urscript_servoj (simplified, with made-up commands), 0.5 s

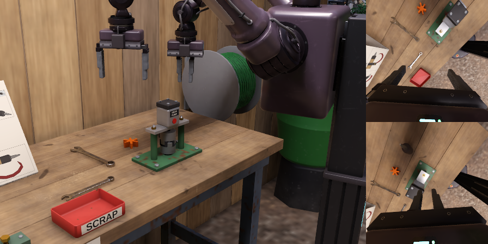R joints 132 15 -111 107 -69 35 71, 414 -14 264, 0 0 -100, -94 -35 0, 24. L joints 147 34 -135 100 -77 42 -109, 483 231 318, 0 0 -100, -95 -32 0, 110. Torso joints 754. Base. Camera -168 1164 578, 42 -84 -33, -89 -45 1
right: servoj([2.2960, 0.2617, -1.9304, 1.8645, -1.2103, 0.6191, 1.2363])
right: rq_move(200)
left: servoj([2.5574, 0.6019, -2.3498, 1.7464, -1.3391, 0.7312, -1.8999])
left: rq_move(0)
set_torso([0.754])
set_base([0.000, 0.000, 0.0000])

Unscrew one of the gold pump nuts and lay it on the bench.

right: servoj([2.1990, 0.2774, -1.9441, 1.8401, -1.2242, 0.5295, 2.0717])
left: servoj([2.5583, 0.6014, -2.3496, 1.7458, -1.3403, 0.7326, -1.9008])
set_torso([0.753])
